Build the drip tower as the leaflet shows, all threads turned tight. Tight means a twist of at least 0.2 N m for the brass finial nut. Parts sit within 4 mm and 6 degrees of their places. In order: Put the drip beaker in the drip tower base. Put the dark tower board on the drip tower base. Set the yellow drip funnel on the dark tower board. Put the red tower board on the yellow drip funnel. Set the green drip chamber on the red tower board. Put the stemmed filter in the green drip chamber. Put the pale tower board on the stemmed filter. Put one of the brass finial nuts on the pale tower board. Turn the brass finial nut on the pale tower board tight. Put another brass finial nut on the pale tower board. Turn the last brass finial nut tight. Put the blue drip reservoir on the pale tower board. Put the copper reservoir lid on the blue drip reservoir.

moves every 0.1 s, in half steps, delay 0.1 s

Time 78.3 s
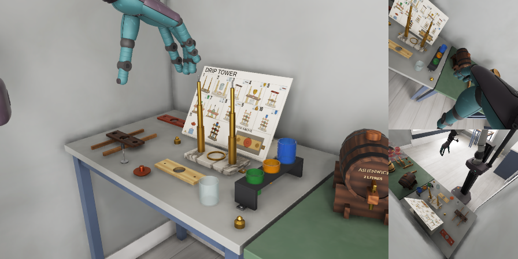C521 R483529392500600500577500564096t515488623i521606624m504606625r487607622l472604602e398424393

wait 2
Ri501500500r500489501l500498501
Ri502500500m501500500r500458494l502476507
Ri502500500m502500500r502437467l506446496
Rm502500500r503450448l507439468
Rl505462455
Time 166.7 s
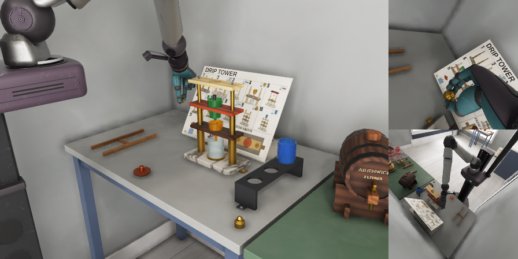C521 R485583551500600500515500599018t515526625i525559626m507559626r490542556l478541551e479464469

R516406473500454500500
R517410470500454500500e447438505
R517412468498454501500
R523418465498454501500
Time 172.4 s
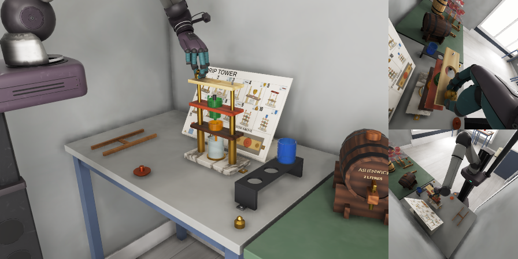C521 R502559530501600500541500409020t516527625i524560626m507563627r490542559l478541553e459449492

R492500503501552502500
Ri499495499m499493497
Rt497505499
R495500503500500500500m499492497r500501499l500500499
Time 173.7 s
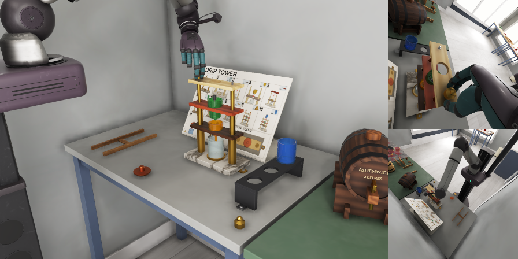C521 R501559531500600499515499401028t516523624i525566627m507566627r490542560l479541554e462454495

R501498497500412500500i499505498m500502499
R501498497500386500500i499500500r500500502l501499503
R499498498500368500500t500501500i500497501r500500502l500500502
R501498497500362500500m500499500
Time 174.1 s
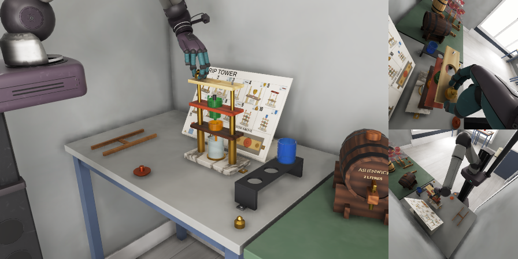C521 R501559531500600500557500418034t515523624i524573625m506571625r490542563l478539558e459448491

R499498498500360500500i500498500r500499501l500500501
R499498498500360500500r500499501
R499498498501360502500
R498498497501360502500r500499501
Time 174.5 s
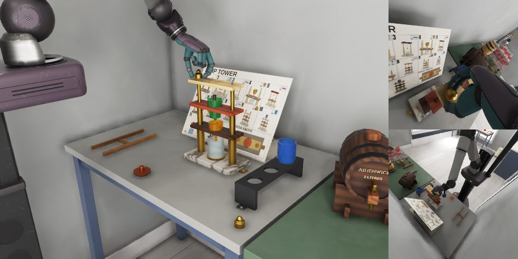C521 R502559531500600499599500486031t515523624i524570626m506570625r490541565l478539559e453439480

R498498497503360501500r500499501
R495500496503360501500
R497500495501360502500
R500498496500360500500e543530456
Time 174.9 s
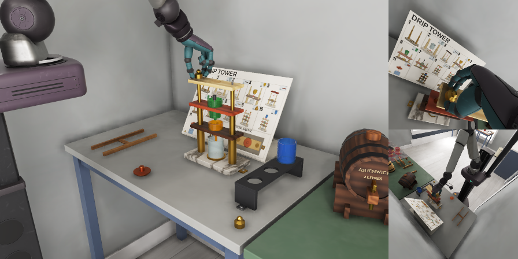C521 R501559531500600500577500564031t515523624i524570626m506570625r490540566l478539560e453436467

R502498496502360499500
R501498494503364501500
R503498493501384502500e554548504
R503498493501410502500
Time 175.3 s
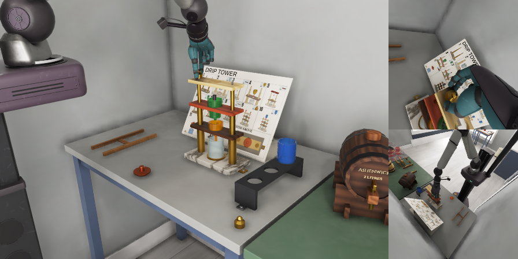C521 R501559531501600500504500600031t515523625i524570626m506570625r490540566l478539560e461442461

R502500496500446500500
R501500497500474500500
hold
hold
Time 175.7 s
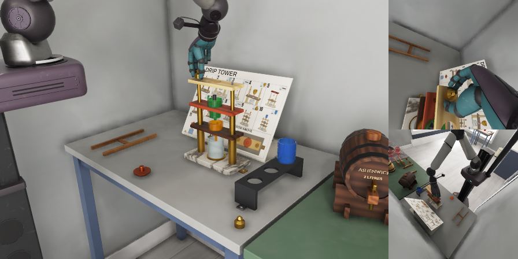C521 R501559531500600500463500593031t515523625i524570626m506570625r490540566l478539560e467447463

hold
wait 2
Rt500505500i500495500m500495500
R500498500
R500498500500502500500t500505500i500494500m500495500
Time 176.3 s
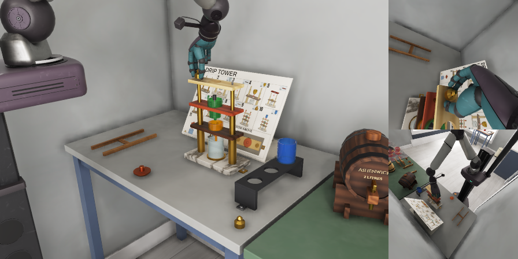C521 R502559531500600500463500593029t515524625i524569626m506569625r490540566l478539560e467448463

R500498500500506500500t500501500i500499500m500499500
R499498498500510500500t500510497i499496498m500496498r500500499l501500499
R499498498500518500500t502524492i498490496m499490495r500500497l501500497
R497498499500534500500t504535485i498484494m499485493
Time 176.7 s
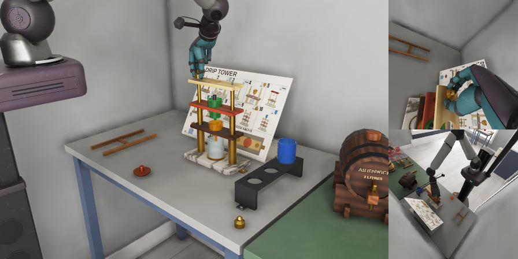C521 R502559531500600500466500594022t515527625i524564625m506564625r490540566l479539559e467447463

R498498501500554500500t504535485i498483494m499485493r500500497l501500497
R497498502502584499500t504535484i497482494m500484493r500500497l501500497
R497496502502610499500
R498496501500628500500t504534485i497485494m500486494r500500497l500500498
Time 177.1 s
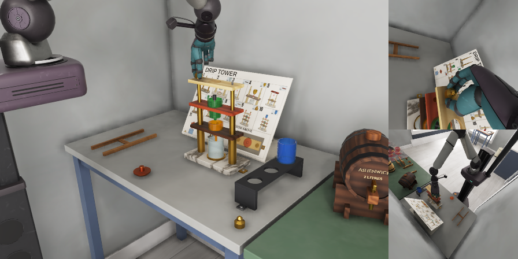C521 R502559530500600500493500600017t515529624i524562625m506562624r490540562l479539556e463444461

R498498501500634500500t505531487i498487495m499487494r500500497l500500498
R498498501500636500500t505527490i498489496m499489495
R498498501499636498500t505524491i498491497m499491496r499501498l500501498e455478571
R500498500499636498500t505522493i498492498m499492497
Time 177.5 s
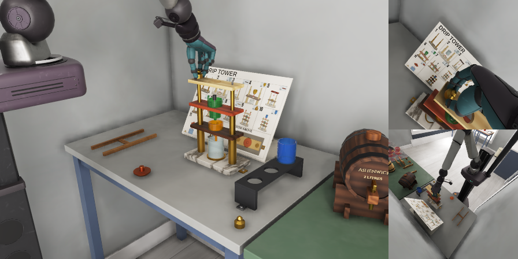C521 R502559531499600500565500576018t514529624i524561625m507562624r491540558l479539553e455437465

R500498500499636498500t505521493i498493498m499493497
R497498499499636498500t505521494i499494498r500502499l500501499
R497498499500636500500t505520494m500494498
R497498499498636501500t505522493i499492497m500493497l500501499
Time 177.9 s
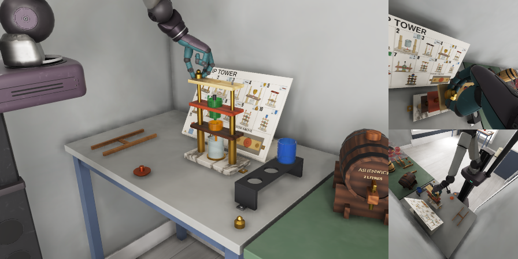C521 R502559531500600501600500506019t514528624i523562625m506562624r490541557l479540552e451437478

R498498501498636501500t505523492r500501499
R498498501498636501500t505524492i498491497m500491496
R498498501500636500500t505526491i498489497m500490496
R498496501500634500500t506527490i498488496m500489495
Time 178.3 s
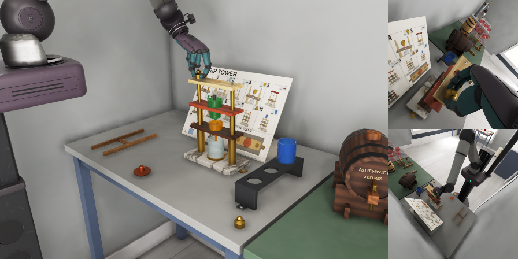C521 R502559530500600500574500432018t514529624i524562625m506563625r490542556l478541551e455445490

R498498501500630500500
R500498500500612500500t505525491
R500498500500588500500t505523492i498488496
R500496500500554500500t504522492m499489495
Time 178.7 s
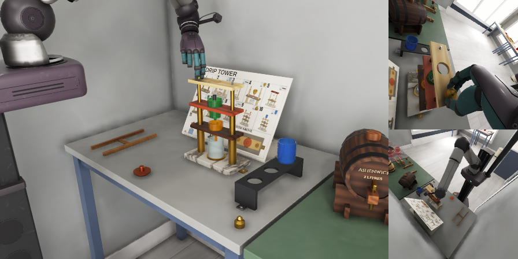C521 R502559531500600500506500400018t515530624i524563625m506563625r490543556l478541551e462455497

Ri497489496m499490496
Rt504521493
hold
hold
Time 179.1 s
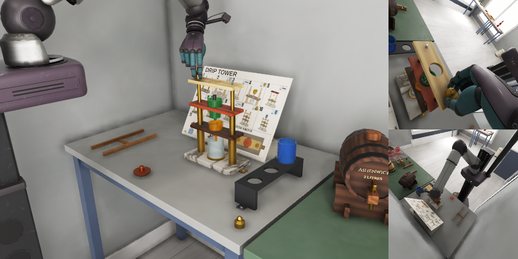C521 R502559531500600499483500401018t516530624i523564625m506563625r490543556l478541551e464458497

R499498498500498500500t501511497i499493498m500495498
R499498498500494500500t499500500i500499500m500499500
R499498498500492500500t500498500i500502500m500502500
R499498498503486501500t500496500i500504500m500504500
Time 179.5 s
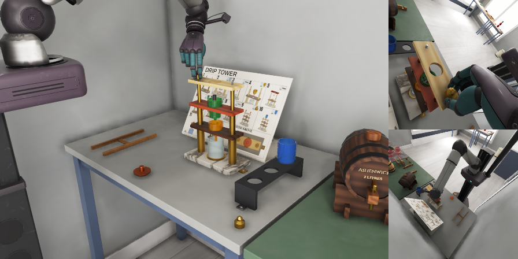C521 R502559531500600499484499401020t516529624i523564626m506563625r490543556l478541551e464458497

R499500498503472501500t500495500i500505500m500506500r500499502l500499501
R499500498500450500500t499496500i500504500m501506500r500497503l501498505
R498500497500418500500i500502500m501503500r500498506l500499504
R499498498500392500500r500499504l500499503
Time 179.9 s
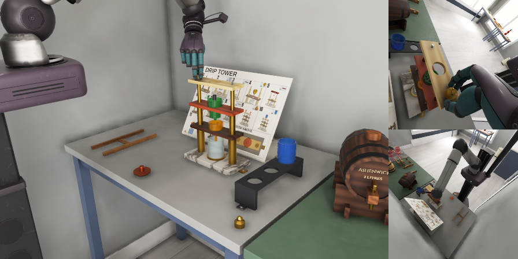C521 R502559531500600500499500400030t516524624i523570626m506570625r490541558l478540552e463456497

R500498496500374500500m500499500r500500503l500499504
R498498497500368500500r500500502l501499504
R498498497499368498500r500500502l501500504
R499498498500368500500r500500502
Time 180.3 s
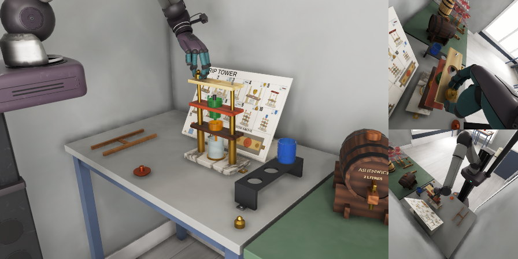C521 R502559531500600500563500423031t515524624i523570626m506570625r490540562l478539558e457447491

R499498498500368500500r500500502
R499498498502368499500r500500502
R498498497502368499500
R498498497502368499500
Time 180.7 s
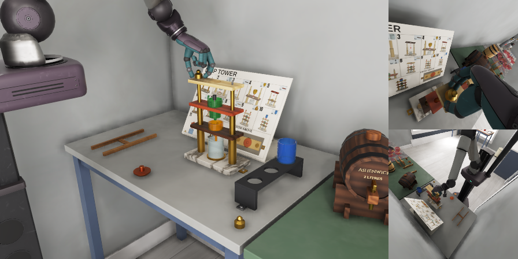C521 R502559531500600499600500491031t515524624i523570626m506570625r490540565l479539560e452439480

R497500495501368502500
R497500495501368502500
R498500494501368502500
R501498494501368502500e551532442
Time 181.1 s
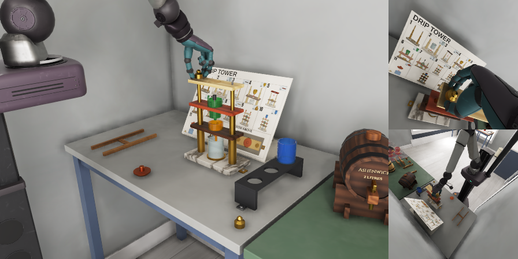C521 R501559531500600500576500565031t515524624i523570626m506570625r490540566l479539560e453436468

R504498495501368502500
R503498498503372501500
R503498498503390501500
R504498495501416502500
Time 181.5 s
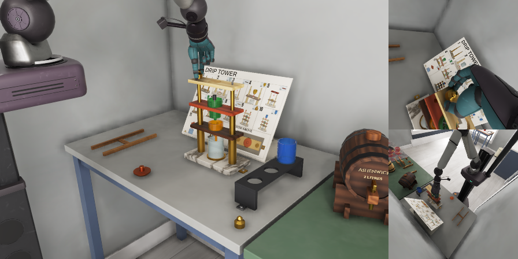C521 R501559531500600499507501600031t515524624i523570626m506570625r490540566l479539560e461442461

R504498495500450500500
R501500497
hold
hold
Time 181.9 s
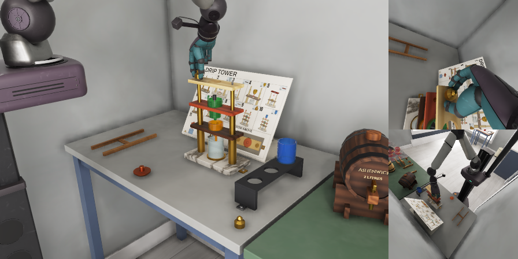C521 R502559530500600500469500595031t515524624i523570626m506570625r490540566l479539560e467447461

Rt500505500i500494500m500495500
hold
Ri500494500m500495500
Rt500499500i500495500m500495500
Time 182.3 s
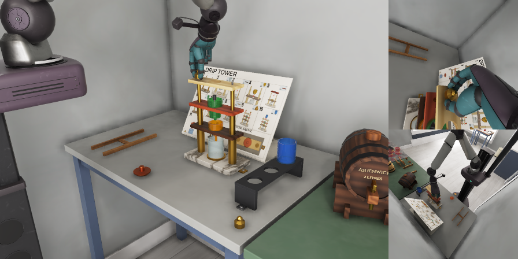C521 R502559530500600500469500595023t515527624i523565626m506565625r490540566l479539560e467448461

Rt501510497i500495498m500496498l500500499
Rt502524492i499489496m499491496r500500498l500500497
R499498498t504536484i498484493m499486492r500500497
Rt504535485i497484494m499486493l501500497
Rt504535485i497482493m500485493r500500497l501501497
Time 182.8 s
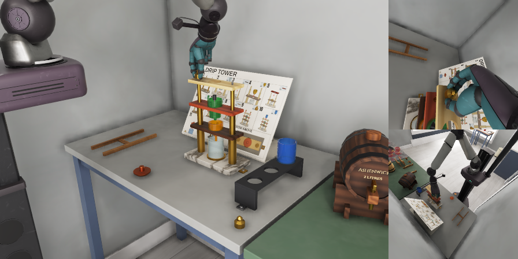C521 R502560530500600500469500595018t515530623i524562625m506562624r490540564l479539557e467448461

R498496501500502500500r500500497
R498496501500504500500t504533486i497483494m500486494r500500497l500500498
R497496499500510500500t503530487i496485494m499487494r500500497l500500498
R497498499500518500500t503528489i497486495m499488495l500500498
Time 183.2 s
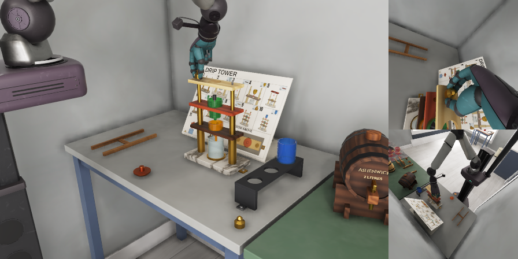C521 R502560530500600500470500595017t515530624i525562625m506562624r491540560l479540554e467448461

R498498501500534500500t503525491i498487496m500489496r500501498l500501498
R498498501502554499500t503524492i498488496m500490496
R498496501502584499500t503523492m500491496r499501499l500501499e461462501
R498498501500612500500t502522493i498490497r499501499l500501499
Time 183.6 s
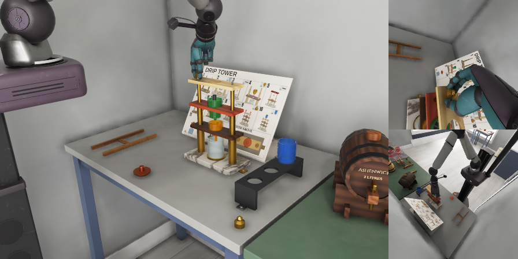C521 R502559530500600500487500599018t515529624i524562625m506562625r491540558l479541552e464445460

R498498501500628500500t502521493m499493497
R498498501499634498500i498491497r500501499
R497498499499636498500t503521493r500501499
R500496500499636498500t504521493r500502499e448478587
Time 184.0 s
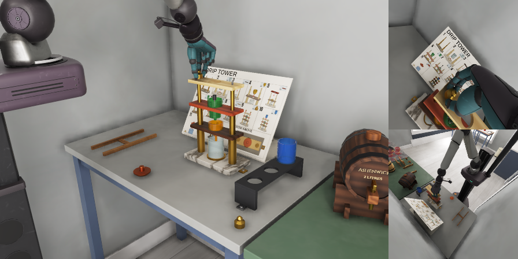C521 R502560531499600500553500585018t514528624i524561625m506562624r490541557l478542551e457438463

R500496500501638497500t505523492i498490497m500492497
R501496497499638498500t505525491m500491496
R499496498499636498500t505526491i499490496
R499498498498636501500
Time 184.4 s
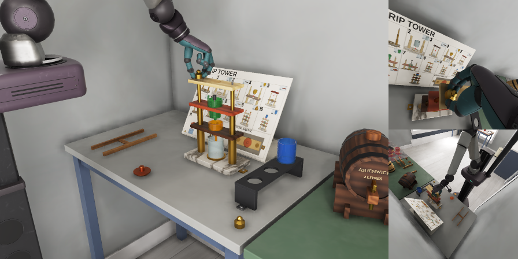C521 R502559531500600501598500520018t514528624i523561625m505562625r490543556l478542551e450436477

R499496498498636501500t505525491
R497496499498636501500
R497496499500636500500
R497496499499636498500t506526491i498489496m500490496
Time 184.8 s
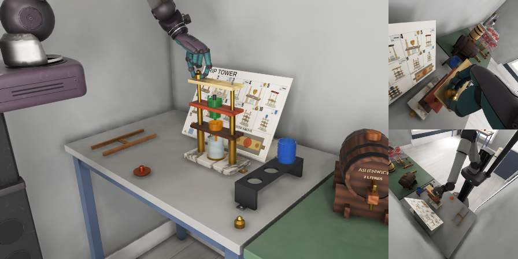C521 R502560531500600501582501443018t514529624i524562625m505563625r490543556l478542551e453443489

R499496498500636500500t506526490i497487495m500489495
R499496498498632501500
R499496498498614501500
R499496498498588501500
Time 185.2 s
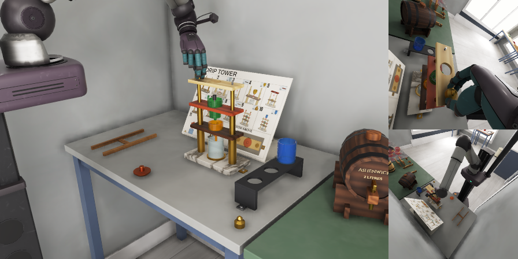C521 R502560531500600500516500401018t515530624i523563625m506563625r490543556l478542551e460453497

R499496498500554500500t504526490i498485495m500488495
hold
hold
hold
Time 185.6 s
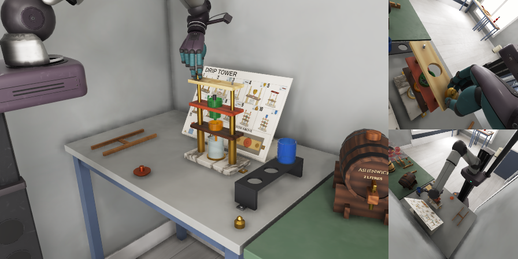C521 R502560531500600500476500403018t516530624i524563625m506563625r490543556l478542551e464459498

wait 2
Rt503525491
R499494498
R501494497
hold
Rt503523491i498486495m500489495
Rt503523492
Rt503522492
Rt502517495i498490497m500492497
R501494497500498500500t501506499i499497499m500497499
R499496498500494500500t500499500i500501500m500501500
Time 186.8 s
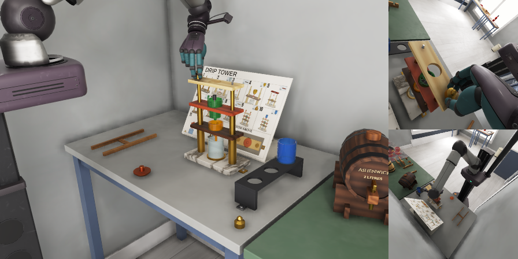C521 R502559531500600500476500403019t516530624i524563625m506563625r490543556l478542551e464459498

R499496498500490500500t500497500i500503500m500503500
R499498498500486500500t500496500i500505500m500505500
R499498498500472500500t500495500i500505500m500505500r500498503l500499501
R498500497500450500500t500497500r500497504l501498505
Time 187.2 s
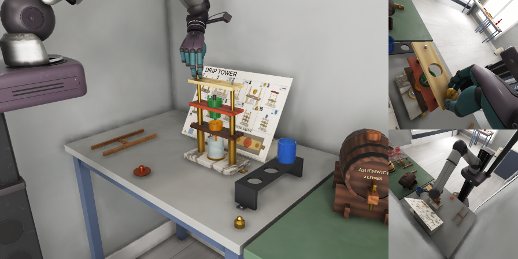C521 R502559531500600500482500402027t515526624i524568625m506568625r490543556l478542551e464458498

R498500497500418500500i500501500m500501500r500499505l500499504
R498498497500390500500r500499503l500499503
R499498498500374500500r500500502l500500502e457438470
R499498498500368500500r500500502
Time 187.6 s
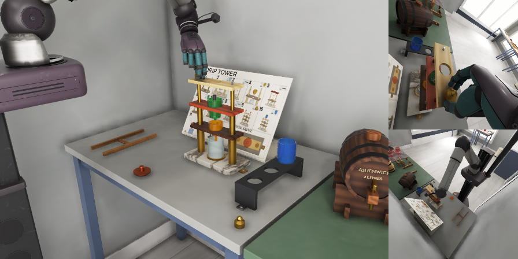C521 R502559531500600500531500405031t515524624i524570626m506570625r490541561l478540556e460453496

R498498497500368500500r500500502l500500502
R498498497500368500500r500500502
R498498497500368500500r500500502l500500502
R499498498500368500500r500500502
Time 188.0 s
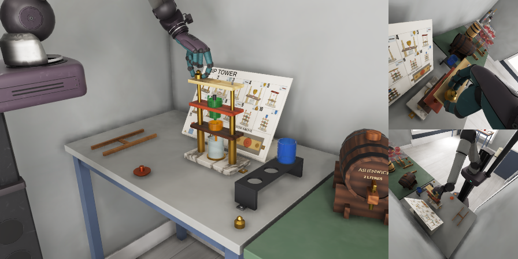C521 R502559531500600500590500456031t515524624i524570626m506570625r490541564l478540558e453442488

R499498498500368500500r500500502l501500501
R498498497503368501500
R497500495501366502500l501499501
R497500495501366502500
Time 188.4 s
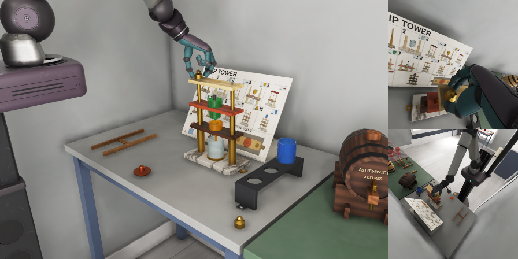C521 R502559531500600500594500533031t515524624i524570626m506570625r490541566l479540559e450436477

R498500494501368502500
R501498494501368502500e557534422
R504498495503368501500
R502498496503372501500e558548473
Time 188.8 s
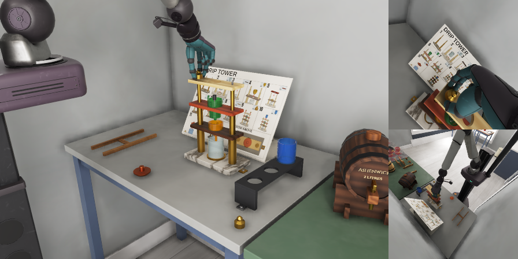C521 R501559531500600499542501591031t515524624i524570626m506570625r490540566l479539560e456438463

R504498495503390501500
R504498495501416502500
R502498496501450502500
hold
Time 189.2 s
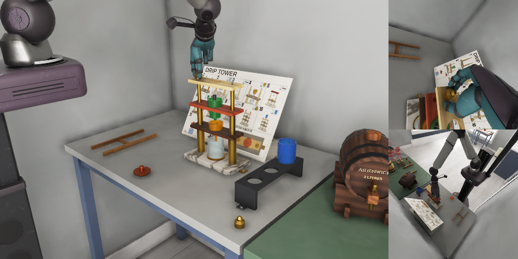C521 R502559530500600500480500598031t515524624i524570626m506570625r490540566l479539560e464445460

R500498500500494500500
hold
hold
R499500498
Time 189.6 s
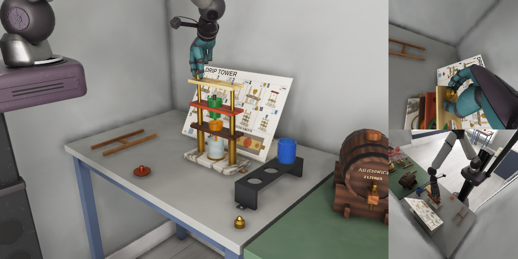C521 R502559530500600500474500597031t515524624i524570626m506570625r490540566l479539560e466447460

hold
R497500499
R497502499
hold
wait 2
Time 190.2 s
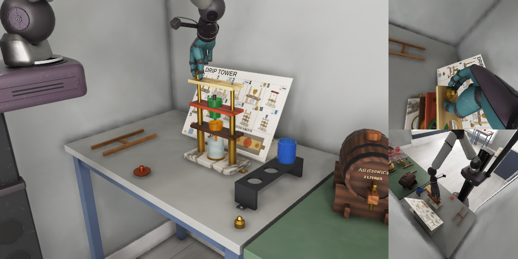C521 R502559530500600500475500597031t515524624i524570626m506570625r490540566l479539560e466447461

Rt500504500i500494500m500495500
hold
Rt500504500i500494500m500495500
Rt499504500i500496500m500495500
Rt500505499i499496499m500497499
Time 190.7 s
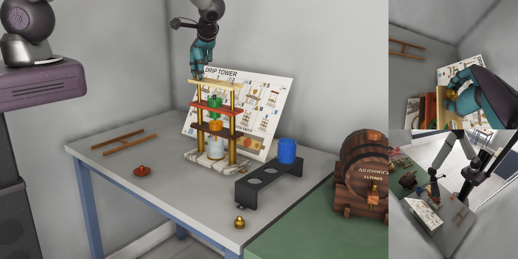C521 R502560530500600500475500597023t516527624i524564626m506565625r490540566l479539560e466447460

Rt501517495i498491497m500492497r500500498l500500498
Rt503528489i497486495m499488494r500500497
Rt503529489i498486495m499488494l501500497
Rt503529489i498484495m499486494r500500497
R498498501500502500500i498484494r500500497l501501497
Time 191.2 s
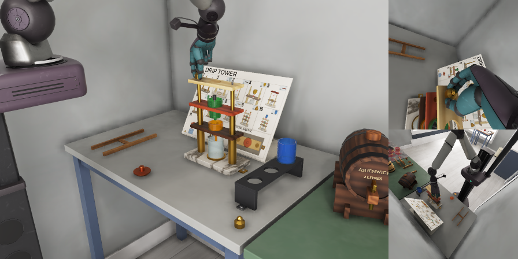C521 R502560530500600500475500597018t515530624i524563625m505562625r490540563l479539557e466447460

R498498501500504500500t503528489r500500497
R499498498500510500500t503526490i497486495m501489495r500500497l500500498
R499498498502518499500t502524491i497488496m501490496r500500497l500500498
R499498498502534499500t502522492i498489496m500491496l500500498
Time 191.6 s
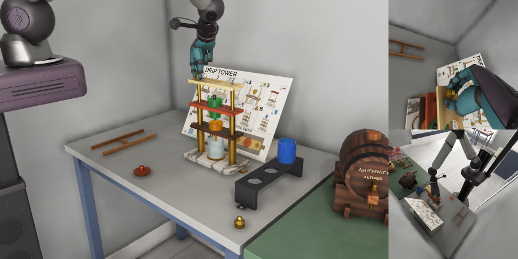C521 R502560530500600500478500598018t515529624i524562625m506562625r490540560l479539554e466447460

R499498498500554500500t502521493r500501498l500501498
R498498501500584500500t502520494i498489497m500492497
R498498501500610500500t502519494i498490497r499501499l500501499
R498498501499628498500r499501499l500501499
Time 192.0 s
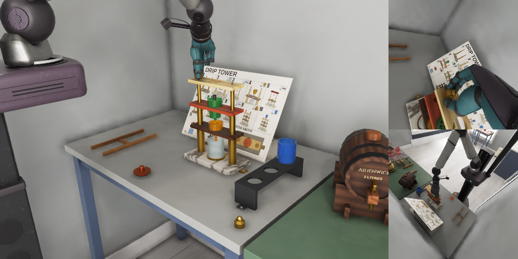C521 R502560531499600500514500599018t515529624i524562625m506562625r490541557l479540552e462443460

R497498499499634498500t502519494i498491497
R500498500499636498500t503518495m499493497r500501499l500501499e442468584
R500496500501636497500i498492497r500501499
R499496498499636498500
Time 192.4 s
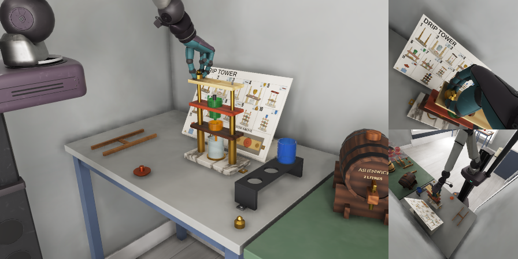C521 R502560531500600500580500560019t514528624i524561625m506562625r490542556l478542551e453437468

R499498498499636498500
R499498498500634500500t504521493r500501500
R499498498500634500500
R497496499500636500500
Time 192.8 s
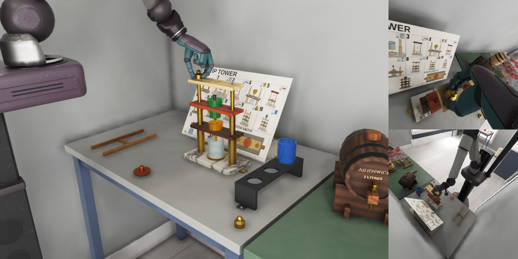C521 R502560530500600501599500484018t514528624i524561625m506562625r490543556l478542551e449437482

R497498499498636501500t504522493i498490497m500492497
R497498499498636501500t504522493
R500498500498634501500m500491496
R500498500500634500500
